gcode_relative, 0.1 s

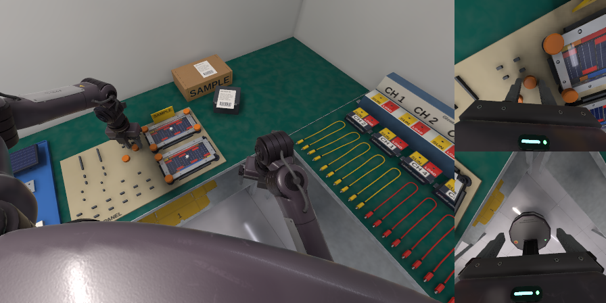R 374 -33 142, 0 0 -100, 0 -100 0, 110. L 482 489 30, 0 0 -100, 24 -97 0, 37. Camera 123 18 721, 51 11 -85, 21 -98 0

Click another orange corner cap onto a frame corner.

T2 G91 G1 X0.0 Y-0.1 Z-1.1
